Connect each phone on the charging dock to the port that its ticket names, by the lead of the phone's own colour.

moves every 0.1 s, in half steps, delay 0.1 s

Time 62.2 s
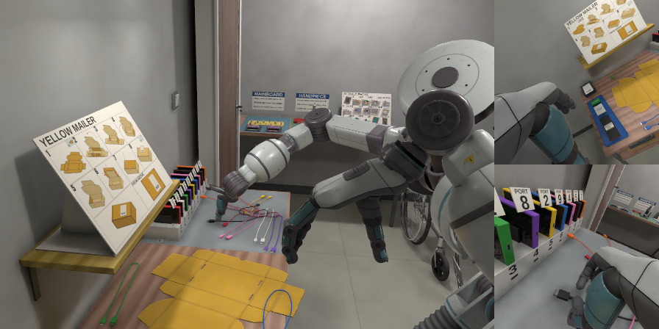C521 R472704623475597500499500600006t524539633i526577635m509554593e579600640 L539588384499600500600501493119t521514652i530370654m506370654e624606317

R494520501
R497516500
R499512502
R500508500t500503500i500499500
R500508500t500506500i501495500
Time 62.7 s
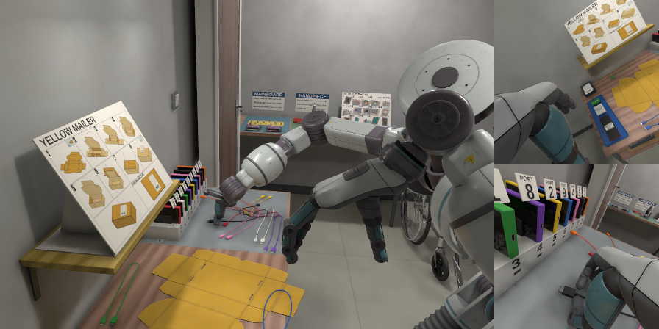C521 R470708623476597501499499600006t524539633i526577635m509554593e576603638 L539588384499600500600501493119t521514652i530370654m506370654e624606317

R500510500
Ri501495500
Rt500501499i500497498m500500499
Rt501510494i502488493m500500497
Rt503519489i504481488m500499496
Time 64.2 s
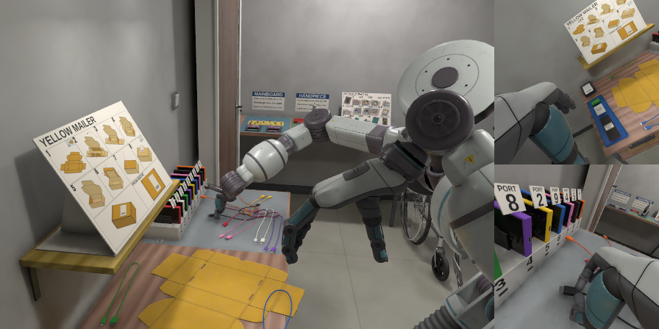C521 R470705632474597501503500600000t523546632i527573637m509554580e579601640 L539588384499600500600501492119t521514652i530370654m506370654e624606317

R461478566499512504500t502510496i503485492
R457490552500512503500t502508497m500502499
R459504534502508504500t501510496i498490494m500501500
R464512520502506504500t503513494i501486492
R475512509t504515493i503484490m500500501
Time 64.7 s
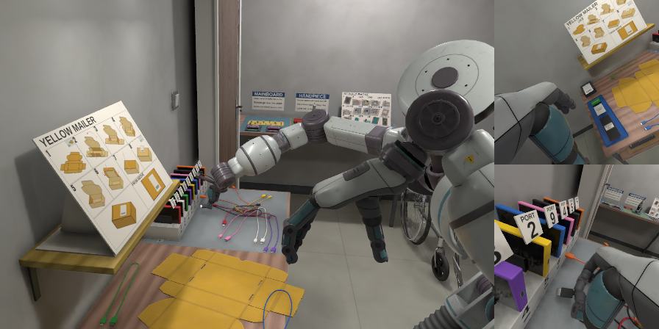C521 R460702646472596503511501599000t522551631i528566635m509556577e576601638 L539588384499600500600501493119t521514652i530370654m506370654e624606317

R488506503t504512494i503486491m501500500
R497502500t503509496i502489494
hold
R500500500m499500500
R500500500500502500500t503510496
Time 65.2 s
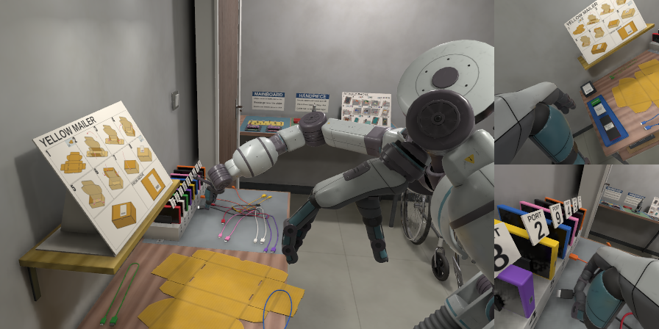C521 R458703647471596504512500599000t522550632i528566636m510556578e573603636 L539587384499600500600501493119t521514652i530370654m506370654e624606317

hold
Ri502489493m500500501
Ri503488493
R500500500498500499500t504510495
R499500502493500499500
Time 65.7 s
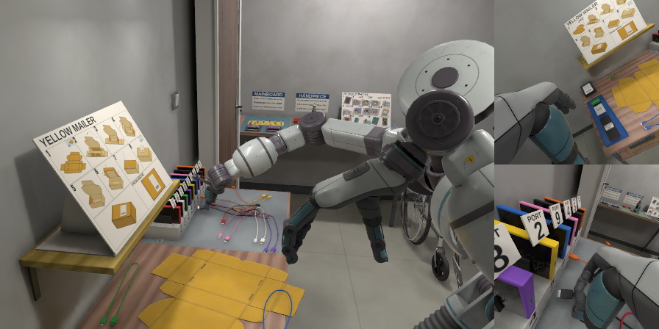C521 R458703647471596504513500599000t522551632i528566636m509556578e573603636 L539588384499600500600501493119t521514652i530370654m506370654e624606317

R500500503486500499500
R501502506476500499500
R501500506466500499500t503511495
R501498506463500499500t504512494i503487491
R501498506463500499500t504515492i503485489
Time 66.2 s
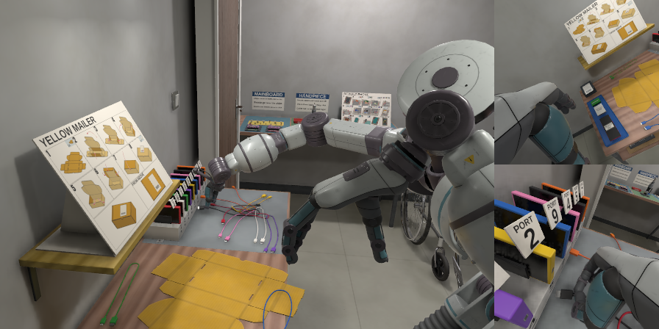C521 R458703647472595485514520597000t522551632i528566637m509556578e575604638 L539588384499600501600501492119t521514652i530370654m506370654e624606317

R501498506464500497500t505517490i504482487e511504506
R501498506466500499500t505519489i505480486
R498498503473500499500t505521487i504478484
R500502503483500499500t506523485i506476481
Rt505522486i505477483
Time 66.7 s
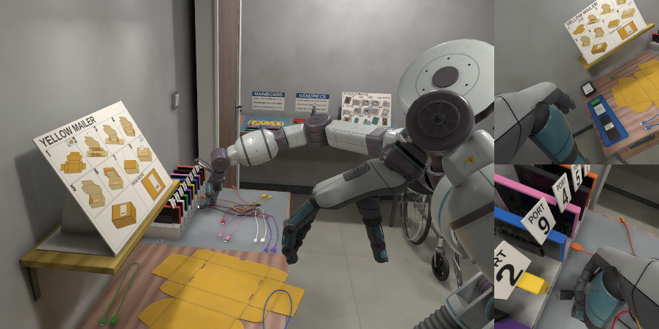C521 R458703647474587459515546588000t523551632i528565637m509556578e578606639 L539588384499600500600501492119t521514652i530370654m506370654e624606317

R499500502497500500500t505518489i504481486m500500498
Rt504515492i503484489m500501497
Rt503511495i502487492m500501498
Rt503511494m500500501
hold
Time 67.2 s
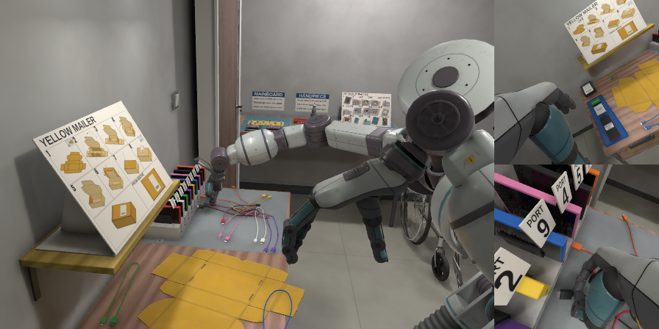C521 R458703647474586457515548587000t524551633i530565637m509557576e578607639 L539588384499600500600501493119t521514652i530370654m506370654e624606317

hold
hold
hold
R500502500502504491500m500500501
R497504500504506485500
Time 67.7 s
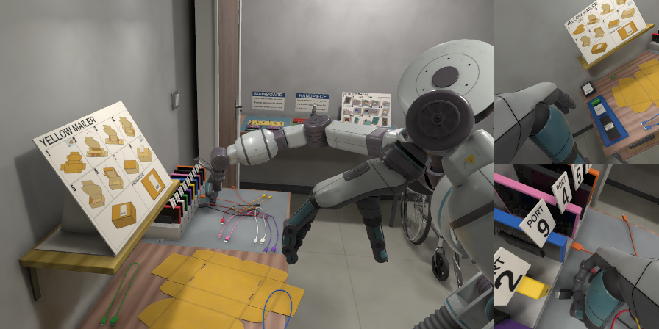C521 R458703647474587457515547587000t525551633i531565637m509556578e578606639 L539588384499600500600501492119t521514652i530370654m506370654e624606317

R491502498504504488500t501513493i499487491
R490502500502502494500t501512493
R490500503t502511494i500487491
R492500504501502498500
R493498499499508494500
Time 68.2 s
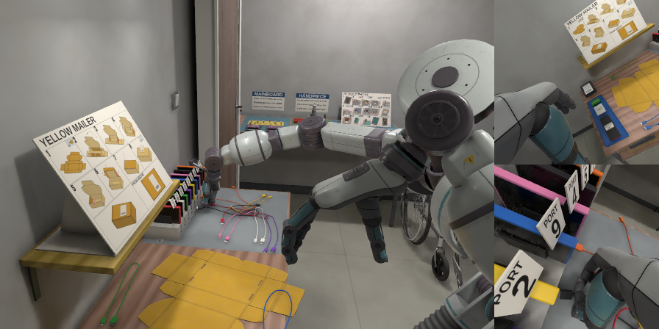C521 R456703648479589460521544587000t523551633i528565637m509556578e572607635 L539588384500600500600501493119t521514652i530370654m506370654e624606317

R492496494499516492500
R493494492497522490500
R495494491497524488500t504514492i503485489
R492494491497522488500t505516490i504482487
R489496491497518490500t505519489i504480486
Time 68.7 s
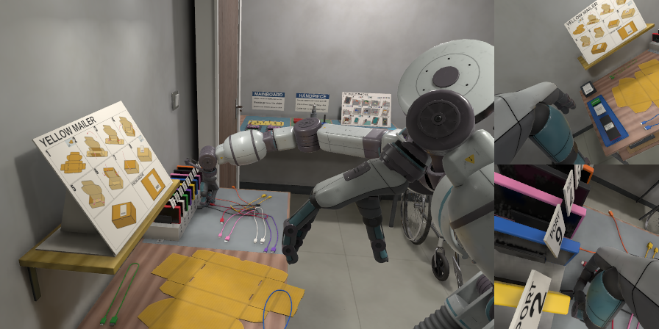C521 R455702647480590461536544582000t523551633i528566637m509556578e566608629 L539588384499600500600501492119t521514652i530370654m506370654e624606317

R488496493499516492500t505521487i505478483
R486498492499514492500t506523485i506476481
R485498493498512493500t506524484i506475480
R485498493498510496500
R487500497500506497500
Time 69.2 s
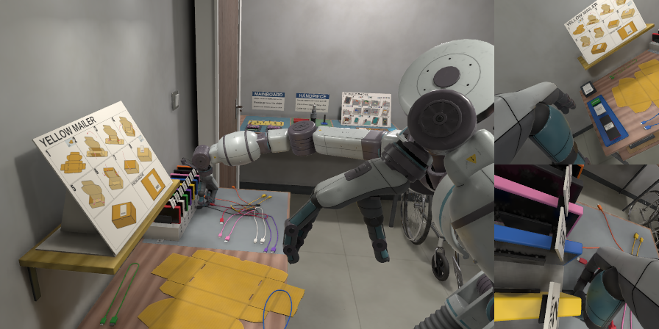C521 R454701645482591462552542574000t522552633i527566637m509556578e559609622 L539587384499600500600501492119t521514652i530370654m506370654e624606317

R487502497
hold
hold
hold
R491504498
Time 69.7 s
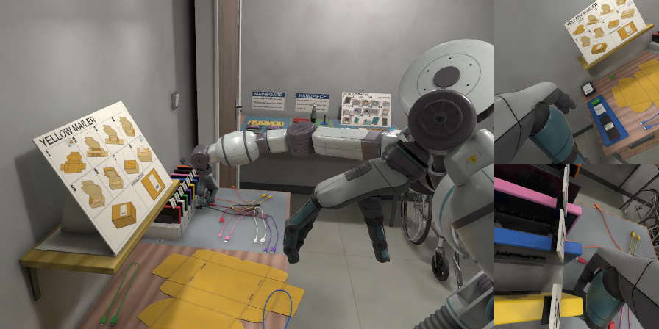C521 R454701645482591463554541573000t522554632i527566637m509556578e558610621 L539587384499600500600501492119t521514652i530370654m506370654e624606317

R496504499
R503504500
R511502499
R514500498
R513498500t506521486i505477482
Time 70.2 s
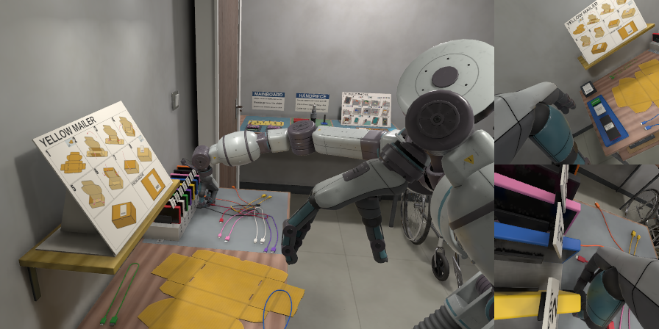C521 R456701644482591463554541574000t522553632i528565637m509556578e560609623 L538588384500600500600500493119t521514652i530370654m506370654e624606317

Rt506518489i505480485m500500499
Rt505514492i504483489m500500497
Rt504510494i503487491m500500498
hold
Ri503487492m500500501
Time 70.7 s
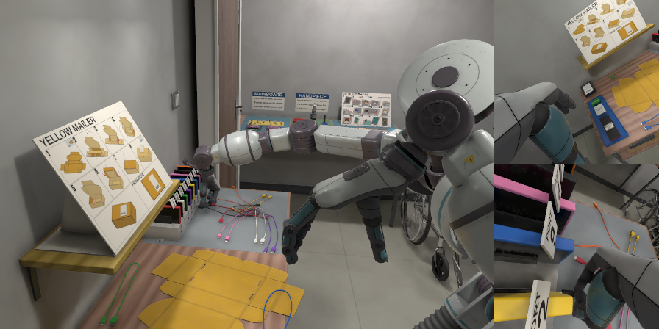C521 R457701644482591463554541574000t522553632i528565636m509556576e561608625 L539588384499600500600501493119t521514652i530370654m506370654e624606317

Rm500500502
hold
R500502500496500502500
R500506500491498505500
R504510501487498510500
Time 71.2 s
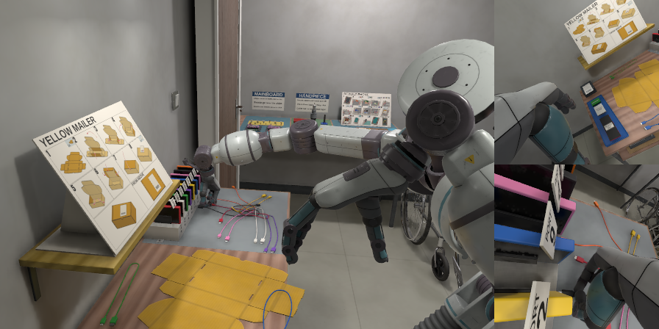C521 R457701644481590461553543573000t522552632i528565636m509556578e562608625 L539588384499600500600501493119t521514652i530370654m506370654e624606317

R506512502485500513500
R506510502486500512500t504512494i503486491
R504506501491500508500t505514492i504484489
R498502499t505517490i504482487
Rt506519489i505480486
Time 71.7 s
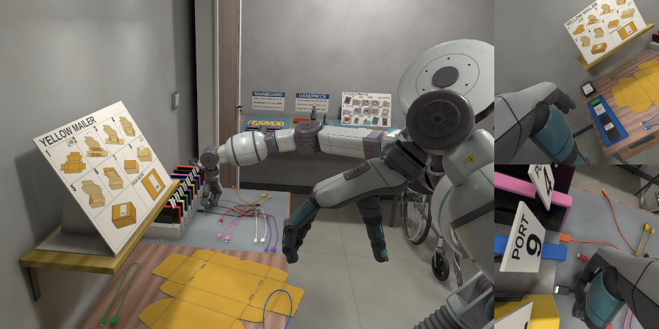C521 R458703643474584452549555568000t522552632i528565636m509556578e567611630 L539587384499600500600501492119t521514652i530370654m506370654e624606317

Rt506522486i505477483
Rt504511495i502489493m500499502
Rt504508496i502491494m500499504
R500500500t503507497i499493496m500499505
Rm500500499
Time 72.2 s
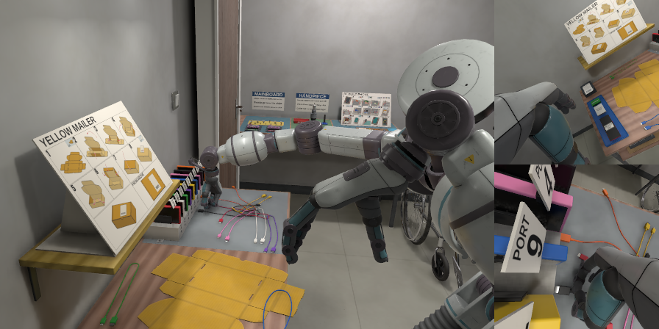C521 R457703644474584452549555568000t523552633i531564636m509555580e567611630 L539588384499600500600501493119t521514652i530370654m506370654e624606317

Rt503508495i501492494m500500497
Rt503505497i502495496
Rt503503497i502496496m500501497
Rm500501497
Rt501500499i500499498m500500497
